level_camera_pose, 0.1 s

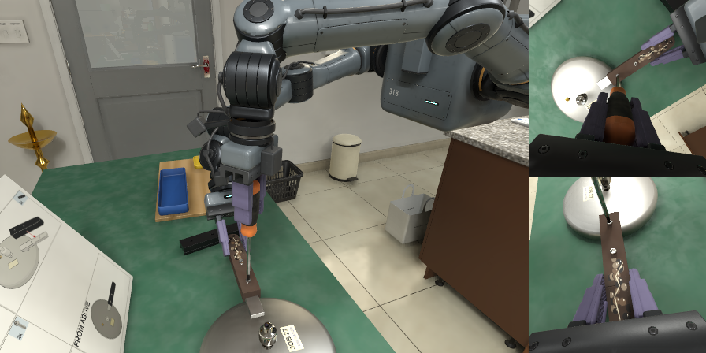R -61 444 539, 21 71 -67, -95 0 -30, 33. L -26 291 450, -5 100 -3, 46 5 89, 30. Base. Camera 499, 0 45 89, 100 0 0
R485611385521571433405500470033 L493573362495600497546505589030 B500500500

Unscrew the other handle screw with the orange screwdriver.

R485611385521571433405500470000 L493573362495600498500502600000
